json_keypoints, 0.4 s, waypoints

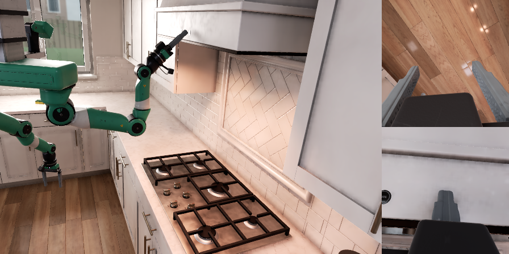R 239 -647 1800, 34 -66 67, -89 -46 -1, 0. L 383 107 878, 0 0 -100, 0 -100 0, 80. Base. Camera -990 -744 1842, 93 3 -35, 6 -100 7
{"right": {"points": [198.9, -567.6, 1719.1, 248.0, -642.0, 1800.0, 230.2, -651.2, 1799.9]}, "left": {"points": [382.9, 107.0, 997.6, 382.9, 56.9, 877.6, 382.9, 156.9, 877.5]}, "base": [0.0, 0.0, 0.000]}

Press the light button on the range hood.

{"right": {"points": [202.2, -574.5, 1719.5, 251.7, -649.0, 1800.2, 233.6, -658.3, 1800.1]}, "left": {"points": [382.9, 106.9, 997.7, 382.9, 56.9, 877.7, 382.9, 156.9, 877.7]}}
